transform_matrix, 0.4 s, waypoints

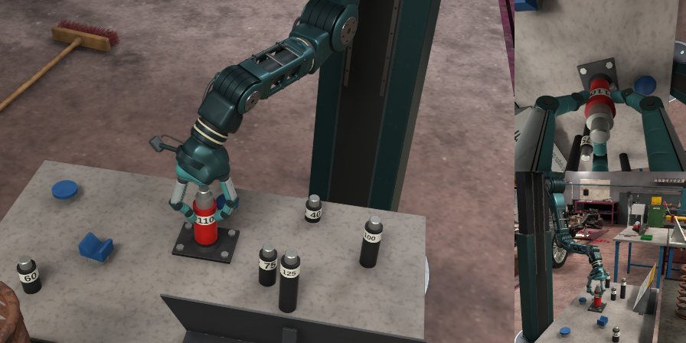R 485 -101 89, 1 0 -100, -89 45 -1, 35, tips 0 -26 151, 23 13 151, -23 13 151. Base. Camera 1234 383 924, -68 -35 -64, -46 89 2
matrix: -0.451 -0.893 0.008 0.485 -0.893 0.451 0.000 -0.101 -0.004 -0.007 -1.000 0.089; gripper: 0.035; thumb: 0.000 -0.026 0.151; index: 0.023 0.013 0.151; middle: -0.023 0.013 0.151
base: 0.000 0.000 0.000

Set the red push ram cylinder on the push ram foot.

matrix: -0.757 -0.653 0.006 0.484 -0.653 0.757 -0.002 -0.102 -0.003 -0.006 -1.000 0.091; gripper: 0.020; thumb: 0.000 0.007 0.132; index: -0.014 -0.010 0.123; middle: 0.014 -0.010 0.123
